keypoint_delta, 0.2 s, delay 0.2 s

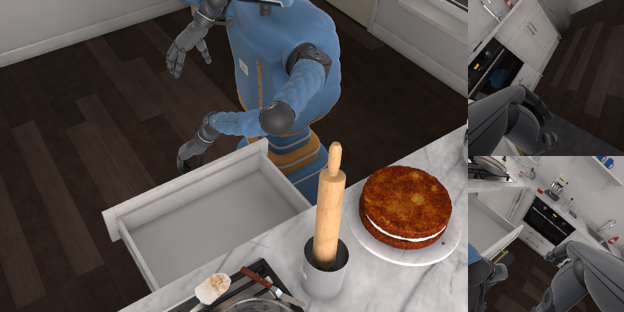R -149 927 1267, -1 100 0, -85 -1 -52, 96, tips 17 -13 122, 29 106 123, 6 107 125, -18 107 121. L -162 1273 1153, 12 99 -8, 99 -12 3, 20, tips 17 -28 123, 25 -65 125, 6 -65 124, -14 -65 121. Camera 1291, -1 73 69, 100 2 0

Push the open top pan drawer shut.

R500500500500500500500500500 L516501478504500501495501500t500500500i500500500m500500500r500501500
